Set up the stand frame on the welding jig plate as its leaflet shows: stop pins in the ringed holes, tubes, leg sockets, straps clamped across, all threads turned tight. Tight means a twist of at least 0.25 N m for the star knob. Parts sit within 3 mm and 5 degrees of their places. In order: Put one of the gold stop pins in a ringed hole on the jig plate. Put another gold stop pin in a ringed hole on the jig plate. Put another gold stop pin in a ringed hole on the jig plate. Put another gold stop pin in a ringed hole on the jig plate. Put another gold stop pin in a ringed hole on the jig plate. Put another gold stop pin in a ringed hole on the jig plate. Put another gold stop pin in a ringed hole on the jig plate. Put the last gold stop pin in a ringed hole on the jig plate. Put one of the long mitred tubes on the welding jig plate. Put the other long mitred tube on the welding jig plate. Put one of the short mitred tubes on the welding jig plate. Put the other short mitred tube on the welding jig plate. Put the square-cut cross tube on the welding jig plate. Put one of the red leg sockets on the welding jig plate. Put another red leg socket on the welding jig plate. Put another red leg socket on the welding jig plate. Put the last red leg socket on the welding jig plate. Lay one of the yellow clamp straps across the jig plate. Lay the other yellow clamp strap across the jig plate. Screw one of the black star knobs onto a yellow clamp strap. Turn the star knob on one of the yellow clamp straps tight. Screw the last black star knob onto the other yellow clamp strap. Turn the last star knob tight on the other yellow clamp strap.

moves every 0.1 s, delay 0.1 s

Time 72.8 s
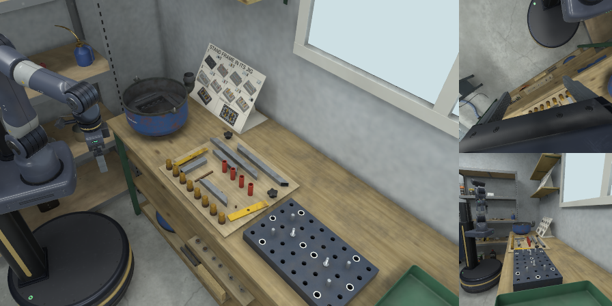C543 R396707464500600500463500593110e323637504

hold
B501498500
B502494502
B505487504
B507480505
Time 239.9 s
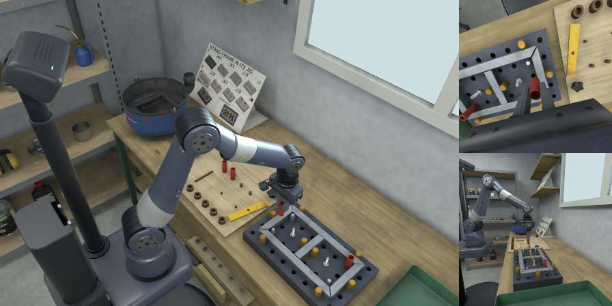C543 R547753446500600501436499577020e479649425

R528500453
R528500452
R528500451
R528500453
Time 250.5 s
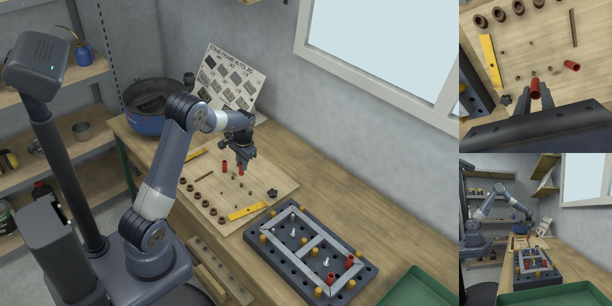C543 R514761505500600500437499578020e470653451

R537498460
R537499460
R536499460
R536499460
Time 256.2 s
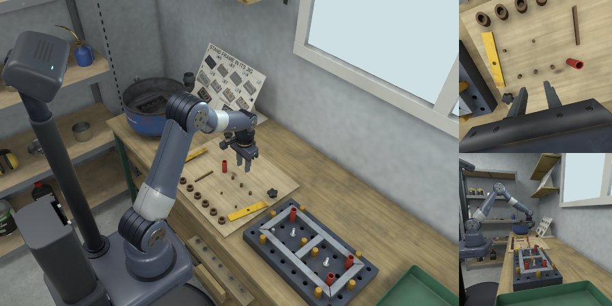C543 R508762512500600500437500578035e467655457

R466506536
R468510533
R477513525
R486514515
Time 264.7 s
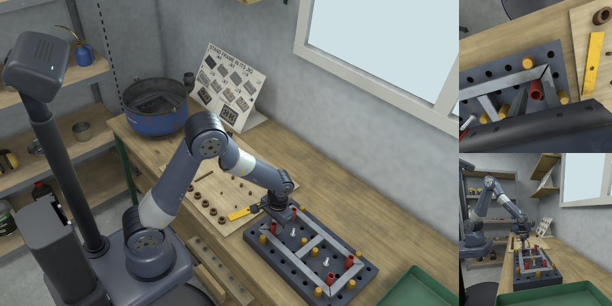C543 R537770444500600500437500578035e481650426

R499476501
R497482504500500500509
R490490514500502500500
R483496525500504500500
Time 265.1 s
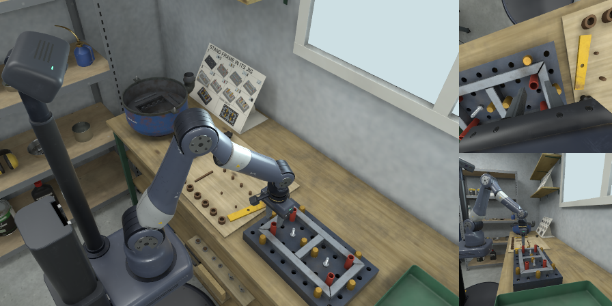C543 R535762447500600500438500578044e476647426

R477499534500507500500
R473500541500509500500
R471505543500510500500
R473511541501510500500
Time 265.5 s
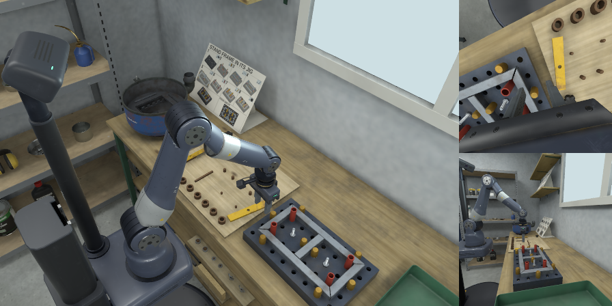C543 R524763464500600500448501586044e471646433

R478522533501507500500
R484530524501504500500
R491530514
R496523505
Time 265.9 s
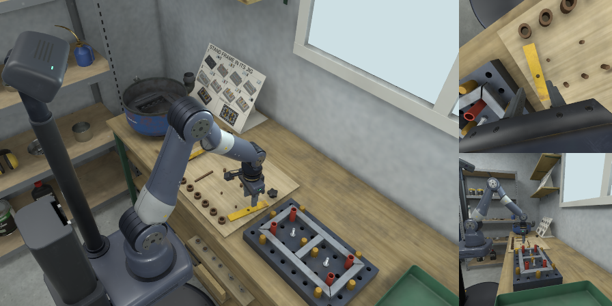C543 R517774475501600500455500589044e474651442

R498512500
R500503499
R500500499
hold
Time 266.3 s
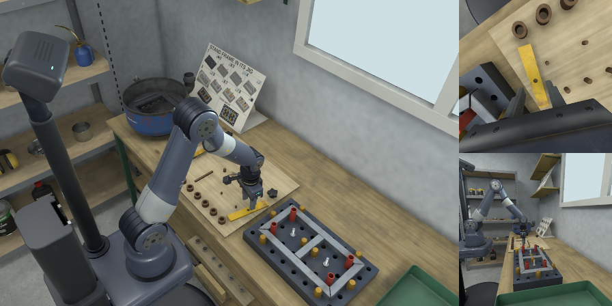C543 R517777475500600500455500589044e475652443

hold
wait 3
R500508500
R500516500
R500520499
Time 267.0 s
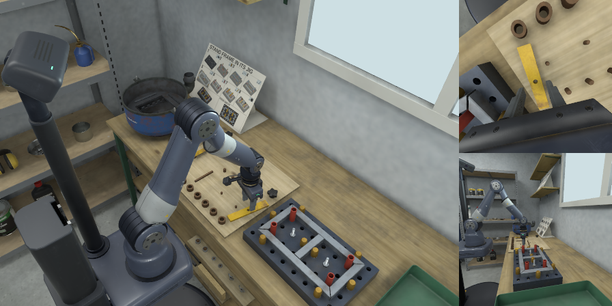C543 R517781475500600501455500589044e477654445

R499519499
R499516499
R500511499500500500500
R500506499
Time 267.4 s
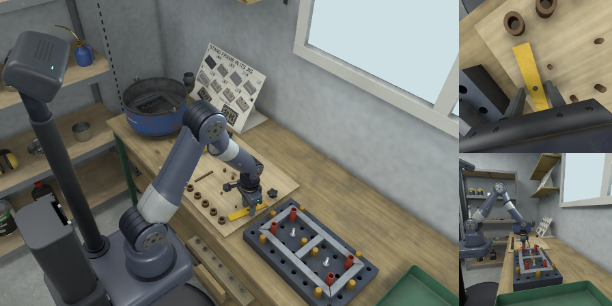C543 R517788475500600500455500589044e481658448

hold
hold
R500499500500500500460
R500499500500500500460
R499499499500500500460
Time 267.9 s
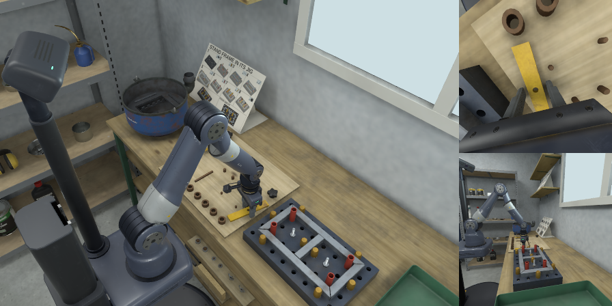C543 R517788475500600500455500589037e482658448

R499499499500500500467
hold
hold
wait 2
R501486499
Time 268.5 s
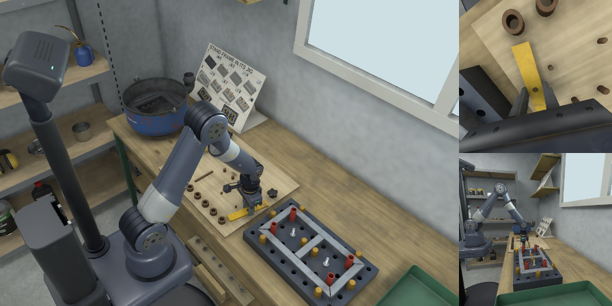C543 R517788475500600500455500589029e482658448

R502471498
R506458494
R510451489
R518453483500498500500
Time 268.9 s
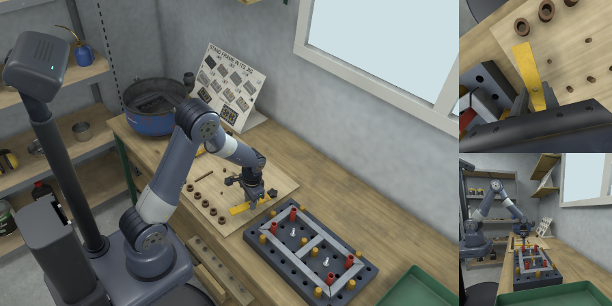C543 R519772473500600500455500589029e474650440

R527460476500496500500
R534472470500494500500
R539483466500492500500
R541493464500492500500
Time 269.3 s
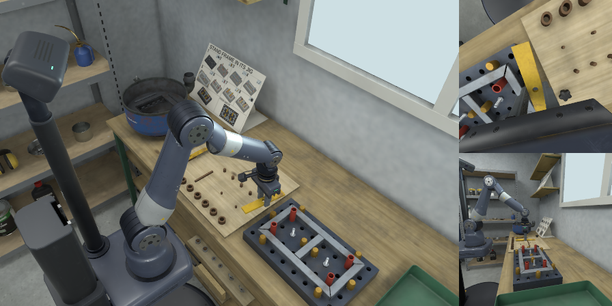C543 R533760461500600501447499585029e475648432

R541499463500492500500
R539505464499493499500
R537511467499494499500
R526515476500496499500
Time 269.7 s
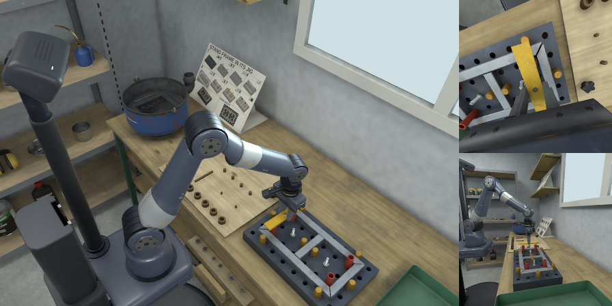C543 R552763444500600500437499578029e486653427

R515516486
R506510495
hold
hold
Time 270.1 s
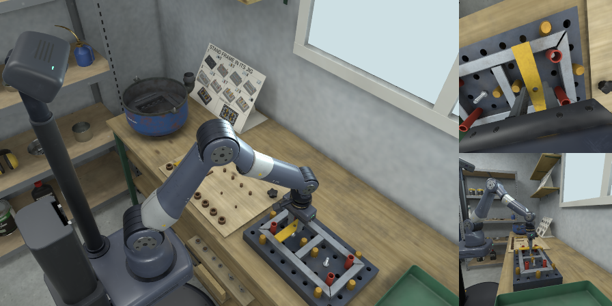C543 R555767442500600500437500578029e490656426

hold
hold
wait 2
R500504500
R500510500
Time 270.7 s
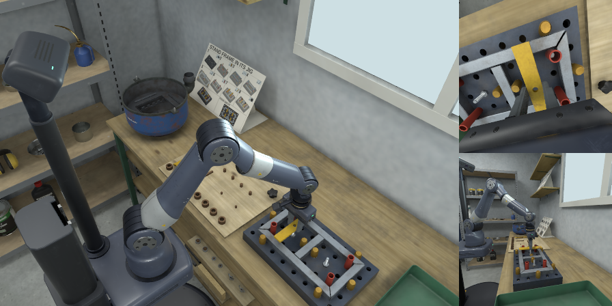C543 R555767442501600501437500578029e490656426

R499512500
R499509500
R499508500
R499508499
